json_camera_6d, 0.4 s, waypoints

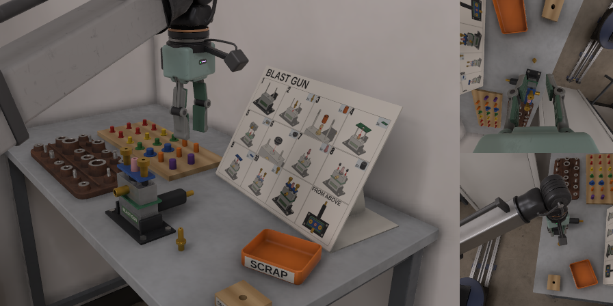R -64 -44 813, 0 93 37, -57 30 -77, 36. Camera 522, 1 -93 -37
{"arm": {"position": [-0.064, -0.044, 0.813], "rotation": [0.823, 0.213, -0.527, -0.568, 0.300, -0.766], "gripper": 0.036}}

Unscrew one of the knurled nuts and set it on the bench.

{"arm": {"position": [-0.154, -0.051, 0.908], "rotation": [0.211, 0.365, -0.907, -0.977, 0.070, -0.199], "gripper": 0.036}}
